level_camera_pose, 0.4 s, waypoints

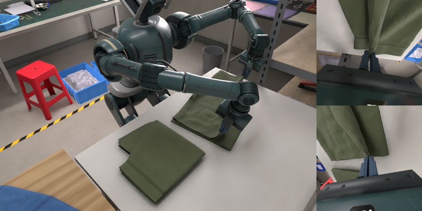R 219 651 639, -19 96 21, 73 28 -62, 3. L 416 669 1039, -8 97 24, -74 -22 64, 7. Base. Camera 1525, -3 63 77, 100 4 0
R555663410481596521573528438003 L604667510492597524426478564007 B500500500

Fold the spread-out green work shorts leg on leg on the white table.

R557670408479595521573530439005 L605671509492596526426477563004
